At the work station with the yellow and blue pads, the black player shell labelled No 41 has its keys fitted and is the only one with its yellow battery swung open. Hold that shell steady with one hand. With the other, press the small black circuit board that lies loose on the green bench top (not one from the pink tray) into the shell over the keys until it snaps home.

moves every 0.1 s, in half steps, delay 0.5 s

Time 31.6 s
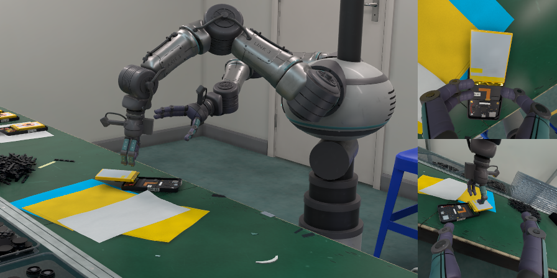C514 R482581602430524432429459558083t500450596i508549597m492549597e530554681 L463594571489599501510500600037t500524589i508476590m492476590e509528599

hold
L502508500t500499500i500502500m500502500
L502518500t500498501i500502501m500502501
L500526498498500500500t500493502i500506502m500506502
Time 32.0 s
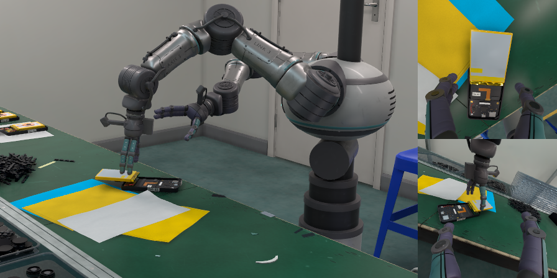C514 R482581602430524432429459558083t500450596i508549597m492549597e530554681 L463594571489599501510500600083t500549596i508451597m492451597e509528599

L500528498t500498500i500502500m500502500
L500526500t500498501i500502501m500502501
L502524500t500495501i500505501m500505501
L502518500t500502499i500498499m500498499
L500510500t500498500i500502500m500502500
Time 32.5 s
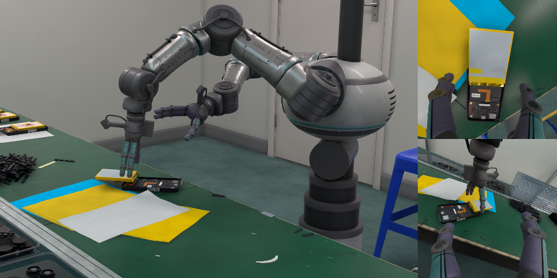C514 R482581602430524432429459558083t500450596i508549597m492549597e530554681 L463596571489599501510500600083t500548597i508452597m492452597e508529599

L500504500t500494501i500504501m500504501
L500502500t500502499i500498499m500498499
Li500497499
hold
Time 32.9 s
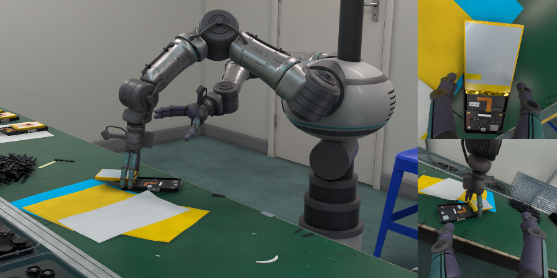C514 R482581602430524432429459558083t500450596i508549597m492549597e530554681 L463602571489599500510501600075t500543598i508457598m492457598e507531598

Lt500501499i500499499m500499499
Lt500496499i500503499m500504499
Lt500495500
Lt500495500i500504500m500505500
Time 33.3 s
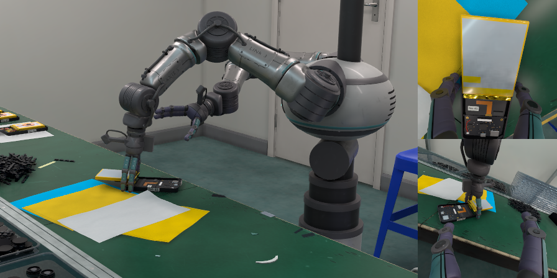C514 R482581602430524432429459558083t500450596i508549597m492549597e530554681 L463603571489599500510501600074t500543598i508457598m492457598e506531598

Lt500497500i500505500m500505500
Li500505500m500506500
Lt500501500i500505500m500505500
Lt500503500i500505500m500500501
Lt500488501i500508501m500509501
Lt500474500i500518500m500519500
Lt500464495i500526498m500527497
Lt500466495i500527497m500527497
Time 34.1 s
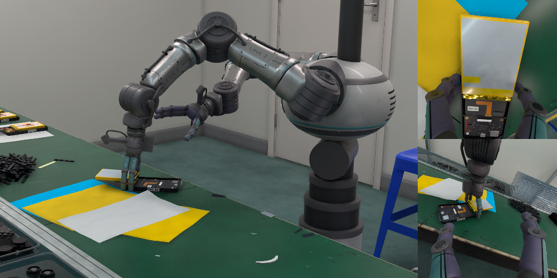C514 R482581602430524432429459558083t500450596i508549597m492549597e530554681 L463603571489599500510501600068t500541596i508462597m492462596e506531598

Lt500465494i500528496m500528496
hold
hold
L500490500
L500482498500498500500
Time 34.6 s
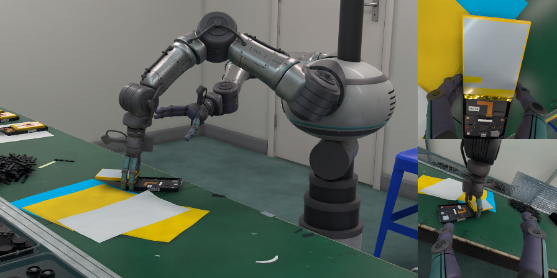C514 R482581602430524432429459558083t500450596i508549597m492549597e530554681 L463603571489599500510501600064t500539597i508464597m492464597e506531598

L501474490500496500500
L501470478500490500500e504492499
L501478460500480500500
L503492448500470500500
L502498438502466500500
L503498434502464500500
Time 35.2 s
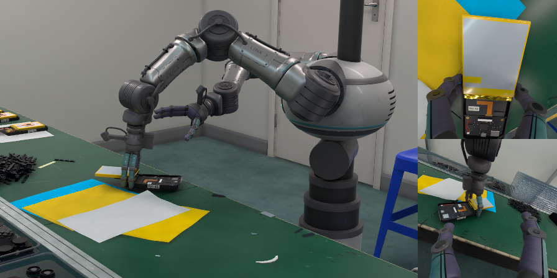C514 R482581602431524432429459558083t500450596i508549597m492549597e530554681 L463599569489599500507501600064t500539597i508464597m492464597e507530598

L504500430502462500500
L502500430500460500500
L501500432500460500500
L503500432502462500500
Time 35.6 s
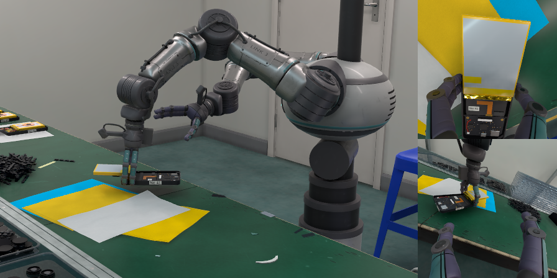C514 R482581602431524432429459558083t500450596i508549597m492549597e530554681 L463597560489599499489500599064t500539597i508464597m492464597e505530593

L503500432502462502500
L501498432500462502500
L503498436500464500500e490524458
L502500440500466500500e491526460
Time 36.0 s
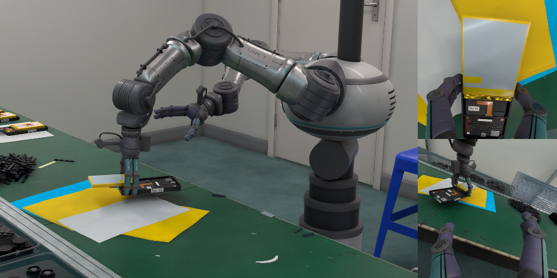C514 R482581602431524432429459558083t500450596i508549597m492549597e530554681 L464598545490599496461499592064t500539597i508464597m492464597e502532584

L501500448500470502500
L502502454500476502500
L503512466500486500500
L501522476
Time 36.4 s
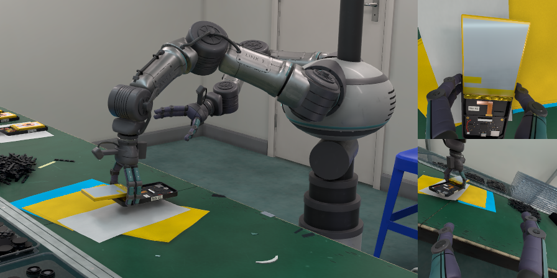C514 R482581602430524432429459558083t500450596i508549597m492549597e530554681 L464598529491599494435498576064t500539597i508464597m492464597e499536575

L500522488
L501516496
L500508500
hold
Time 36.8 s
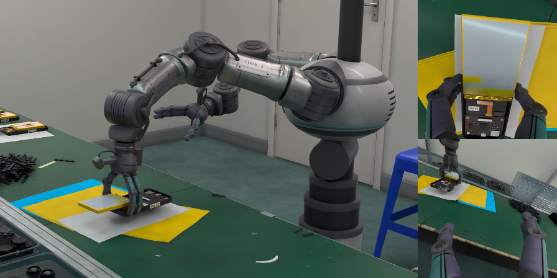C514 R482581602431524432429459558083t500450596i508549597m492549597e530554681 L464599520491599493424498565064t500539597i508464597m492464597e499541567

hold
Lt500474497i500522498m500522498
Lt500491501i500507501m500508501
Lt500501500i500499500m500499500
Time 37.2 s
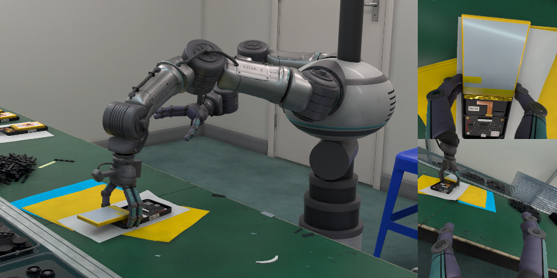C514 R482581602430524432429459558083t500450596i508549597m492549597e530554681 L464603519491599493424498565064t500539597i508464597m492464597e498543565

hold
Li500499500m500499500
Lt500500501i500499500m500499500
Lt500502500i500497500m500497500
Lt500506499i500494500m500494500
Lt500508499i500491500m500491500
Li500492500m500492500
Li500495500m500495500
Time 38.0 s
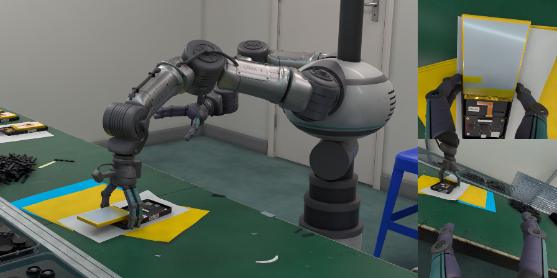C514 R482581602430524432429459558083t500450596i508549597m492549597e530554681 L464603519492599493424498565071t500543596i508460597m492460597e498543565

hold
hold
hold
L500496500
L500484500
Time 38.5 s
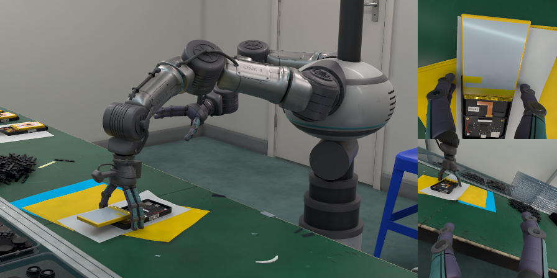C514 R482581602430524432429459558083t500450596i508549597m492549597e530554681 L464603519491599493424498565083t500550595i508451597m492451597e498543565

L502468500
L504446501
L510430503
L530428504
L548438505e517452525
L552454505502500500500e517460526
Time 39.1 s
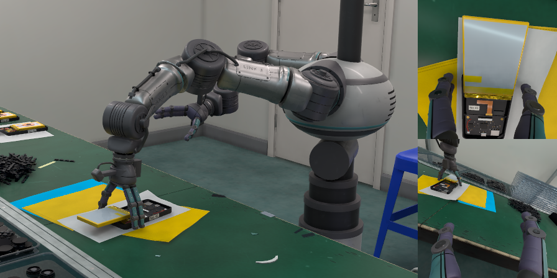C514 R482581602431524432429459558083t500450596i508549597m492549597e530554681 L464601519492599493424498565083t500550595i508451597m492451597e499541565

L546470506
L536480505
L524486503
L512494502
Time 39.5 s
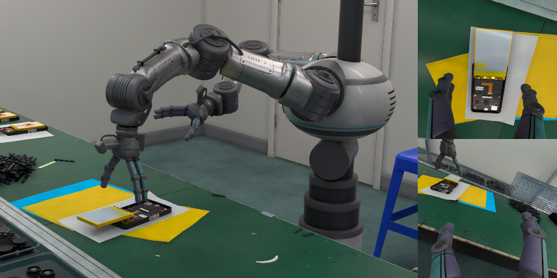C514 R482581602430524432429459558083t500450596i508549597m492549597e530554681 L470586519491599493424498565083t500550595i508451597m492451597e502531569

hold
hold
hold
hold
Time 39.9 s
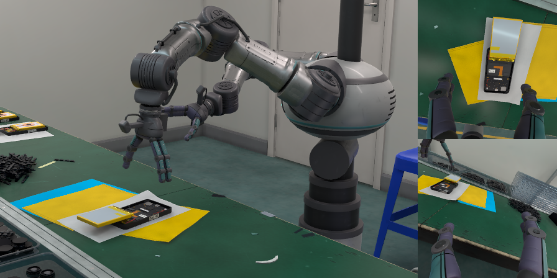C514 R482581602430524432429459558083t500450596i508549597m492549597e530554681 L478581520491599494424497565083t500550595i508451597m492451597e505526572

hold
hold
hold
hold
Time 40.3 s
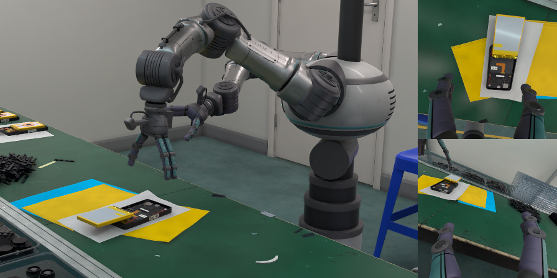C514 R482581602430524432429459558083t500450596i508549597m492549597e530554681 L478581520491599494424497565083t500550595i508451597m492451597e505526572

hold
hold
hold
hold
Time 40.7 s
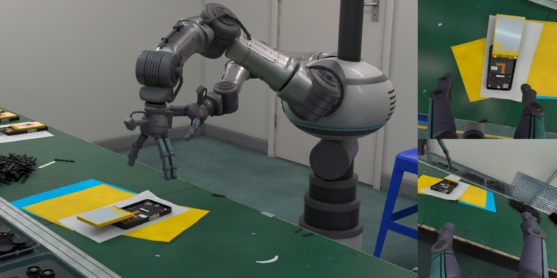C514 R482581602430524432429459558083t500450596i508549597m492549597e530554681 L478581520491599494424497565083t500550595i508451597m492451597e505526572

hold
hold
hold
hold
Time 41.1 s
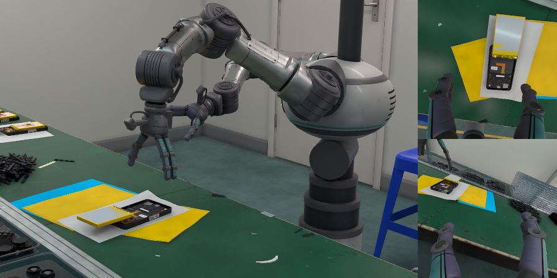C514 R482581602430524432429459558083t500450596i508549597m492549597e530554681 L478581520491599494424497565083t500550595i508451597m492451597e505526572

done
